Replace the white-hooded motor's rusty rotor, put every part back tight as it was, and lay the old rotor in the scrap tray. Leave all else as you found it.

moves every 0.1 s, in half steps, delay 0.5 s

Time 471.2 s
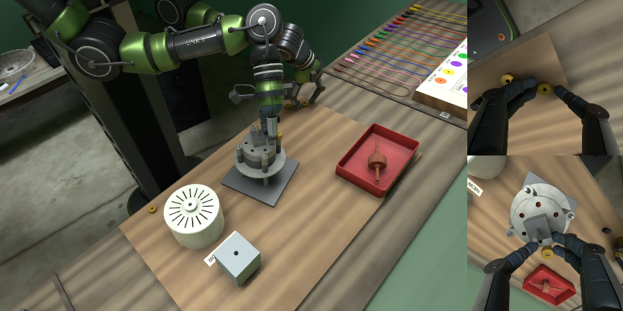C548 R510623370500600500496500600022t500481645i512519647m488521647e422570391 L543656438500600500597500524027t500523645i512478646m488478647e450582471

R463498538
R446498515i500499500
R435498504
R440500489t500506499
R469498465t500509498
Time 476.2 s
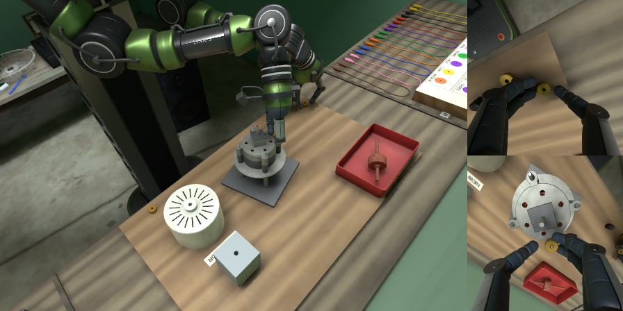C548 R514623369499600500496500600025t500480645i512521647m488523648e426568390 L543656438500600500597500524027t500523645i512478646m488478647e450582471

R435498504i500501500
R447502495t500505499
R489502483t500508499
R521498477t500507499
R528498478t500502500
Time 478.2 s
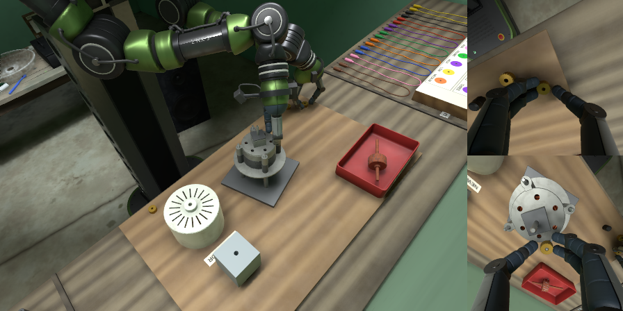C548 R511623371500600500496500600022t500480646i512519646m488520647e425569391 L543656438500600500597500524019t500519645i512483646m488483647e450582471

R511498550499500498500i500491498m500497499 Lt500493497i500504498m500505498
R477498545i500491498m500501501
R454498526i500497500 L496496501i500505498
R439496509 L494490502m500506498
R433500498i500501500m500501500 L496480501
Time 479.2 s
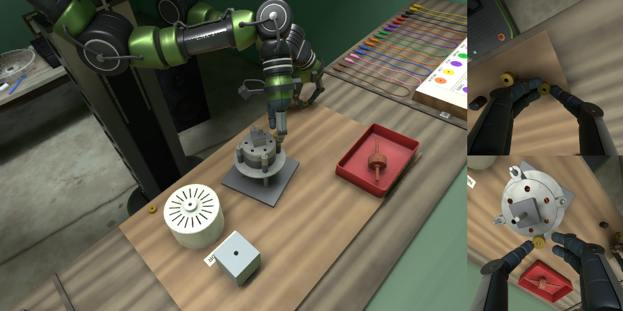C548 R513623374500600500496500600028t500473647i512518647m488518647e426567392 L543656437499600500597501524012t500516645i512487646m488486647e450582471

R558498499m500493498
R536496527i500498500m500493498
R511496550i500491498m500497499
R477498545i500491498m500499500
R454498526i500497499m500501500
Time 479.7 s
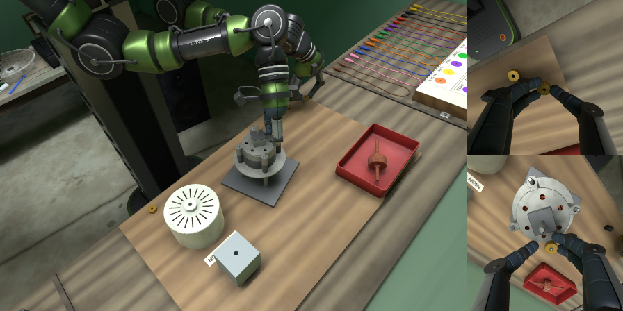C548 R513623369499600500495500600024t500481645i512519646m488525648e425568390 L543650438500600500597500524012t500516645i512487646m488486647e449582471

R439498509i500500501
R434500502t500502500i500501501
R466508490t500505500m500500501
R508508477
R528502474
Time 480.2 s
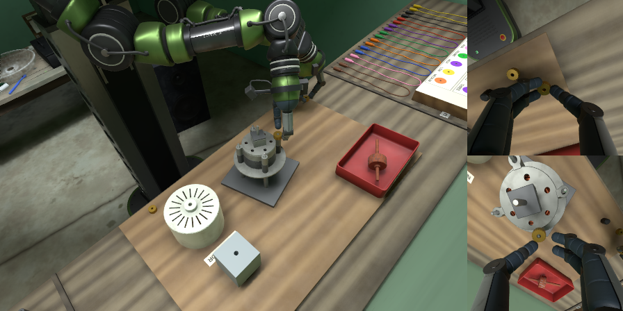C548 R517623375500600500496500600022t500479645i512518646m488518646e430565392 L543650438499600500597501524012t500516645i512487646m488486647e449582471

hold
R510500492
Rt500499500
hold
hold
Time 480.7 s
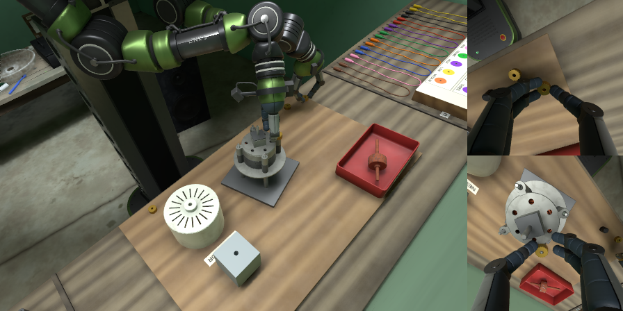C548 R511623373500600500496500600022t500480646i512519647m488519647e423569392 L543650438500600500597500524012t500516645i512487646m488486647e449582471

hold
hold
Rt500506500i500494500m500494500
hold
Rt500506500i500494500m500494500
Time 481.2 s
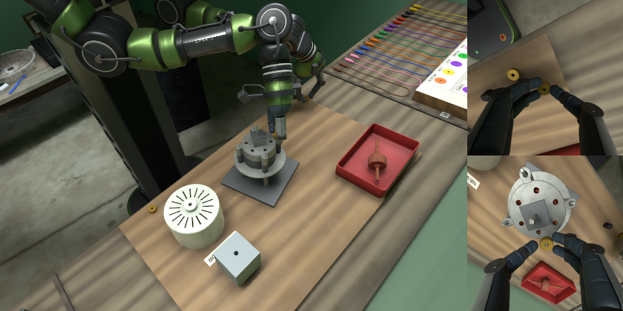C548 R514623371500600500496500600022t500480646i512519647m488519647e426567391 L543650438500600500597500524012t500516645i512487646m488486647e449582471

Ri500498499
Rt500510496i500492497m500492497
Rt500520490i500485493m500485493
Rt500521489i500484493m500484492
Rt500518491i500486494m500486493
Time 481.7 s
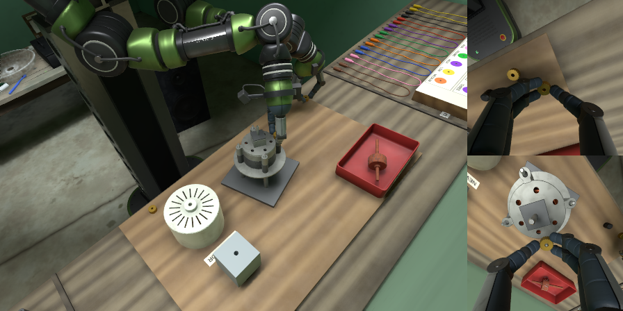C548 R514623371500600500496500600014t500484646i512515647m488515647e427567391 L543650438500600500597500524012t500516645i512487646m488486647e449582471

R496498501500508500500t500517492m500486494
R496498501499524498500
R496498501499538498500
R496496501499548498500t500519490i500484493m500484493
R496496501500552500500t500521489i500484493m500483492
R496496500500554500500t500523487i500482492m500481491
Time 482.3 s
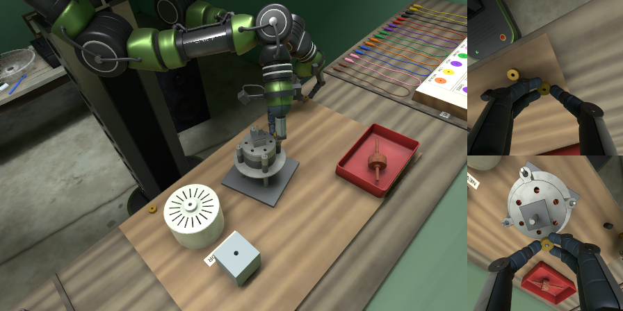C548 R514624371500600500496500600010t500486645i512513646m488513646e426567391 L543650438500600500597500524012t500516645i512487646m488486647e449582471

R497496499500544500500t500524487m500479490
R498496501500530500500 Li500504499
R498496501t500523488
hold
hold
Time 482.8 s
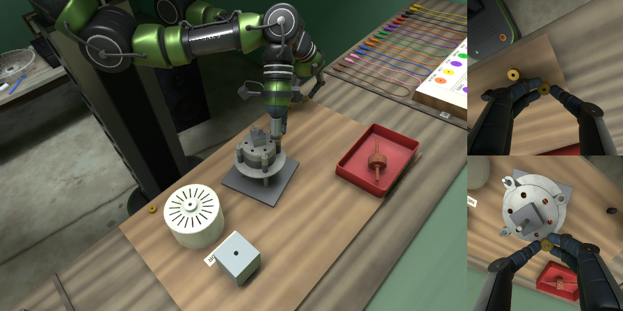C548 R513624371500600500523500597009t500487644i512512646m488514646e430565391 L543650438500600500597500524012t500516645i512487646m488486647e449582471

hold
Rt500518491i500487494m500484493
R498496501500498500500t500506497i500495498m500494498
Rt500499500i500501500m500501500
R498496501500500500500t500498500i500502500m500502500
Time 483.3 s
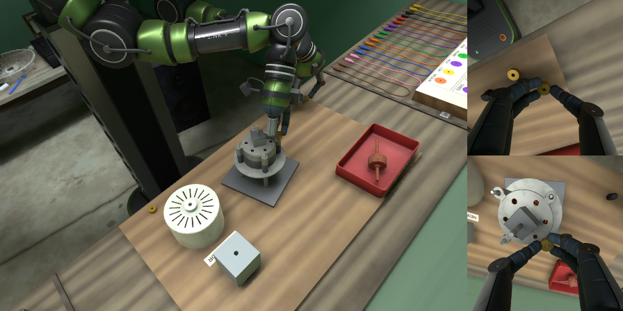C548 R513624371500600500539500592009t500487644i512512646m488514646e434562390 L543650438500600500597500524012t500516645i512487646m488486647e449582471

R497498499t500498500i500503500m500503500
R497494499t500497500i500504500m500504500
R490474497500496500500t500494500i500508500m500506500
R483452496500490500500i500508500 L496496495500502500500
R464438490500476500500i500505500 L486482475500510500500
R447434486500464500500t500498501 L472464451500520500500
R433440483500454500500 L460448423500528500500
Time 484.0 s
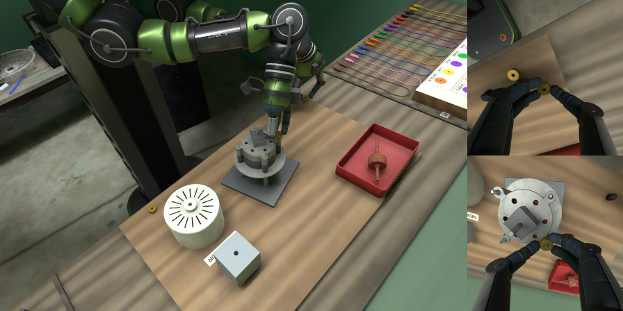C548 R513623372500600500538500592015t500483645i512515646m488516647e434562390 L543650438500600500597500524012t500516645i512487646m488486647e449582471

R430446480498450501500 L449436406500534500500
R425460478498448501500 L445430397501538502500
R422476477498448501500 L443428393501540502500
R422494477500448500500 L445428391499540503500
R425510478500446500500 L444428389499540503500
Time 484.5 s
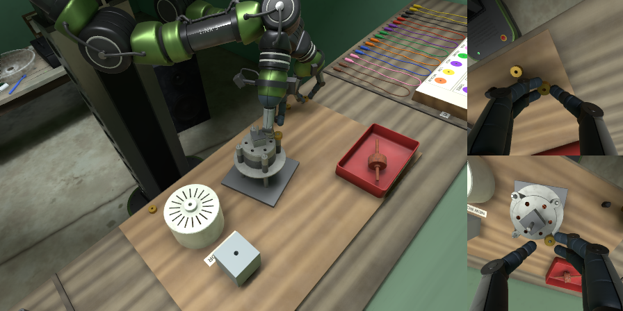C548 R510615370500600500529500596027t500477645i512522646m488522647e428566390 L542648435499600500598501520012t500516645i512487646m488486647e449582472

R427522479500446500500 L443428391499538503500
R427530479500448500500 L443430393499532503500
R427534479500448500500 L446434401499508503500m500507497
R427536479500448500500 L451438407499484503500
R427536479499448498500 L455442412498464501500
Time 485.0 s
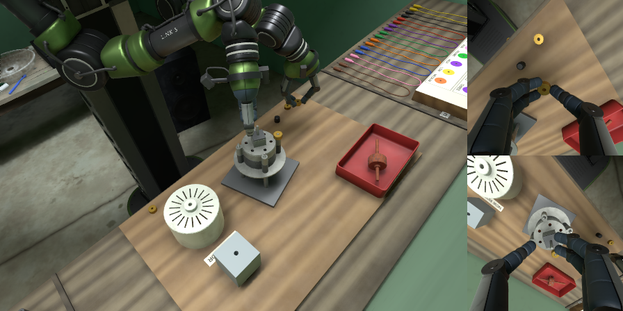C548 R496608366500600500494500600028t500477646i512522646m488522647e412575389 L532635415499600501600501495012t500516645i512487646m488486647e450582473

R427536479499452498500 L457444416500454500500
R427536479 L457444416500450500500
R427536479500492500500 L455444419500450500500
R426536480500516500500 L459446422500450500500
R426536481500534500500 L460452425500450500500
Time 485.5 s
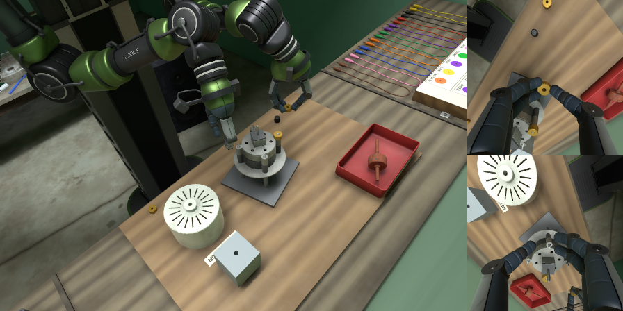C548 R482614362500600500459500591028t500477646i512522646m488522647e393581389 L522622394498600501598502481012t500516645i512487646m488487646e457582467

R426536481500546500500 L462460425500452500500
R428536481498550501500 L459474422500454500500
R427536479498552501500 L460504423500456500500
R427538479498554501500 L462536429500460500500
R427540479500554500500 L470560445500468500500
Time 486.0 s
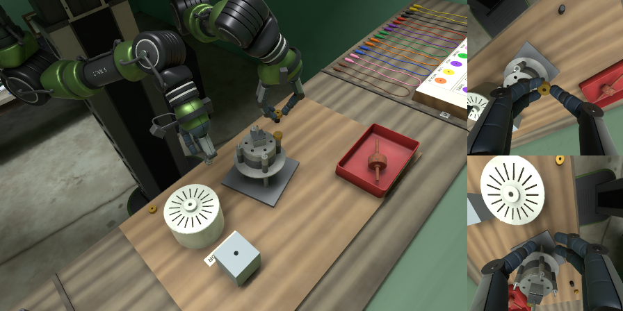C548 R468621357500600500444500583028t500477646i512522646m488522647e376582392 L514612378498600500599502513011t500516645i512487646m488487646e463580451

R428544481500554500500 L481568462498478501500
R428548481500552500500 L488552481498486501500
R426554481498552501500
R426560480498552501500
R426562481498552501500
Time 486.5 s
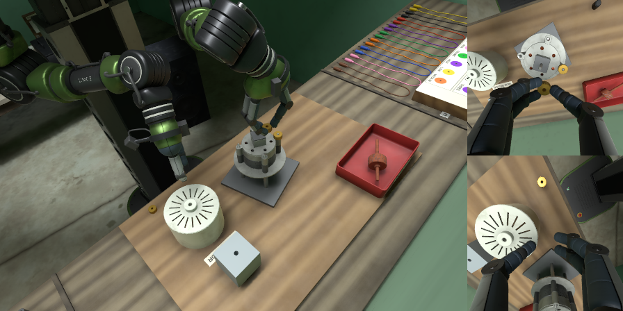C548 R454629353500600500474500597028t500477646i512522646m488522647e367582394 L507609362498600499590502543011t500516645i512487646m488487646e466576435

R431560482500550500500
R440554483500544500500
R457538489500532500500
hold
hold
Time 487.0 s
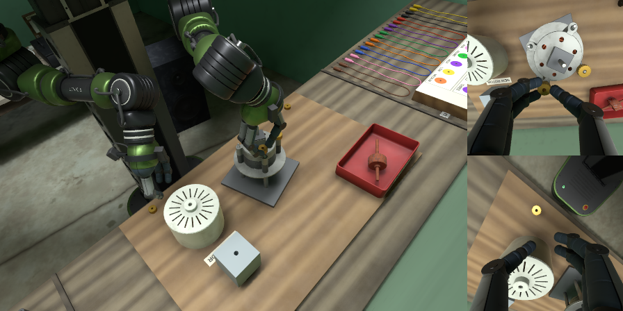C548 R440639348500600500510500600028t500477646i512522646m488522647e361581398 L504618357498600499585502552011t500516645i512487646m488487646e466574431

hold
hold
hold
hold
hold
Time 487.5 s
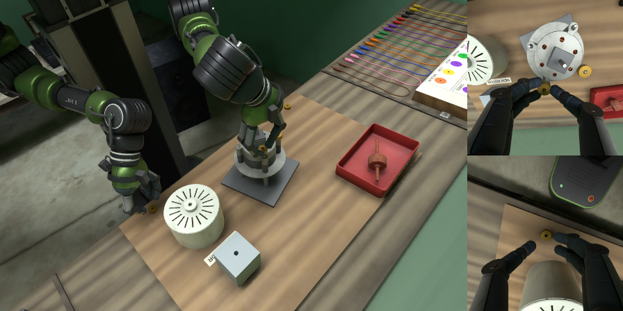C548 R429648345501600500536500593028t500477646i512522646m488522647e359580400 L504618357498600499585502552011t500516645i512487646m488487646e466574431

R501500504
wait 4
R501518502 L501500504
R501536502 L503504503
R501544502 L503508503500492500500
R500538500 L503512503500484500500
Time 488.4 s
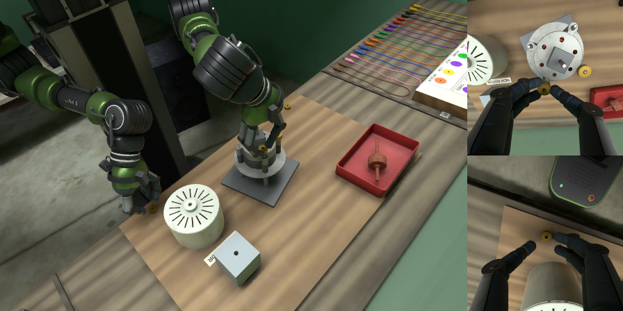C548 R429649345500600500537500593028t500477646i512522646m488522647e359581400 L504618357498600499585502552011t500516645i512487646m488487646e466574431

R500524500 L501514502500478500500
R498512501 L499514503500480500500
L499514503500486500500
L499514503500494500500
L499510503500512500500
L499506503500530500500
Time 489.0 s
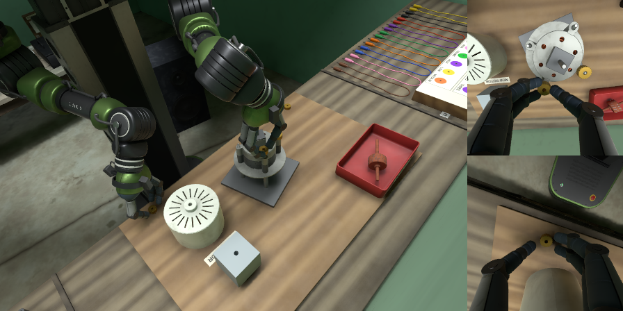C548 R429654345500600500537500593028t500477646i512522646m488522647e360581400 L505620358498600499583502555011t500516645i512487646m488487646e466574431

L499502503500544500500
L499500503500552500500
L499500503500554500500
L499500503500552500500
L499500503500538500500
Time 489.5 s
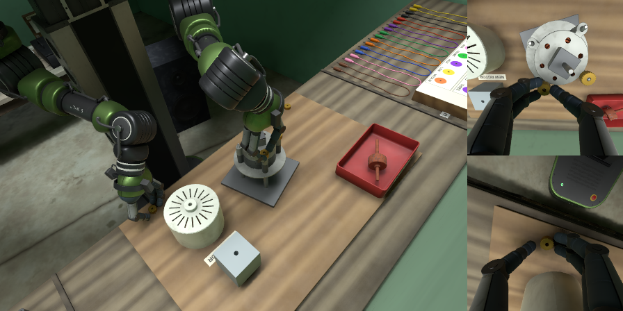C548 R429656345500600500537500593028t500477646i512522646m488522647e361581399 L505623358498600499579502561011t500516645i512487646m488487646e467574430

hold
hold
hold
hold
hold
